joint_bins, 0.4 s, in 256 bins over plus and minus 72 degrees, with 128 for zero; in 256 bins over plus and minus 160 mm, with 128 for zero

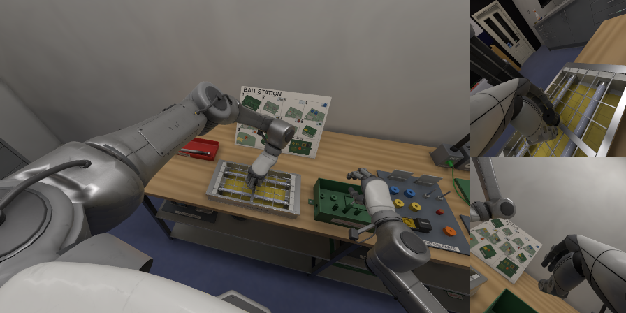R joints 8 43 -41 111 -43 -28 82, 608 -182 213, 67 22 -71, 67 22 71, 25, tips 15 30 134, 26 71 136, 7 71 136, -11 44 71. L joints 77 21 -116 44 -53 88 12, 580 135 82, -1 1 -100, 96 -28 -1, 35, tips 14 -25 134, 26 -76 135, 7 -76 135, -11 -44 71. Torso joints 864. Base. Head 24 49. Camera 128 30 760, 60 26 -75, 40 -92 0

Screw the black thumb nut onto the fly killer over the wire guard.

128 128 128 128 128 128 128 61 128 128 128 128 128 128 128 128 128 128 128 128 119 148 139 143 153 100 185 86 128 128 128 128 128 128 128 128 128 128 128 128 127 128 128 128 128 128
